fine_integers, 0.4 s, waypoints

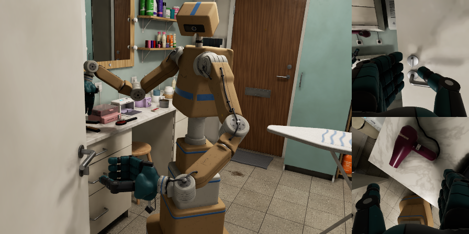R 651 -247 177, 28 16 -95, -23 -95 -23, 156, tips 0 -96 181, 43 93 184, 14 93 184, -14 93 184, -43 93 184. L 531 550 140, 86 -52 0, 52 86 0, 36, tips 0 32 180, 43 -29 183, 14 -29 183, -14 -29 183, -43 -29 183. Camera 597 1484 621, -29 -92 -27, -96 29 5
65136,-24675,17730,-28943,3930,-3904,15640,0,-9583,18063,4273,9286,18367,1424,9286,18367,-1425,9286,18367,-4273,9286,18367,53052,55041,14049,4231,15271,-4274,3555,0,3222,18005,4273,-2913,18309,1424,-2913,18309,-1425,-2913,18309,-4273,-2913,18309

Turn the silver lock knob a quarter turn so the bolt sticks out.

65147,-24649,17741,-28925,3928,-3910,15640,0,-9581,18064,4273,9284,18368,1425,9284,18368,-1424,9284,18368,-4273,9284,18368,58388,52223,14721,4224,15293,-4260,2398,0,2627,18002,4273,-2288,18306,1424,-2288,18306,-1424,-2288,18306,-4273,-2288,18306
